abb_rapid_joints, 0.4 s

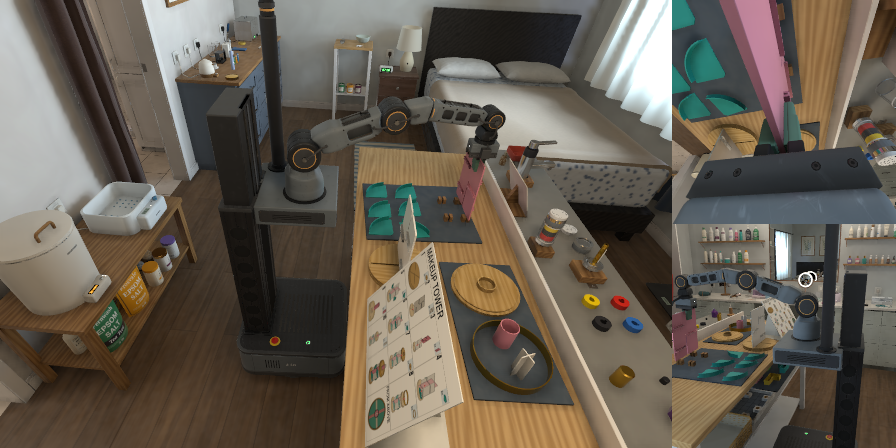R joints -8 61 37 -1 80 -82, 690 87 243, 3 -1 -100, 100 0 3, 5. Torso joints 579. Base. Camera 179 -1075 900, 0 77 -64, 100 3 3
MoveAbsJ [-8.0,61.3,36.6,-0.6,80.3,-81.9], vmax, fine, tool0;
g_MoveTo 4.8;
Set_torso [579.1];
Set_base [0.0,0.0,0.0];

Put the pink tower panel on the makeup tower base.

MoveAbsJ [-4.1,45.1,54.6,-0.7,78.8,-72.3], vmax, fine, tool0;
g_MoveTo 0.0;
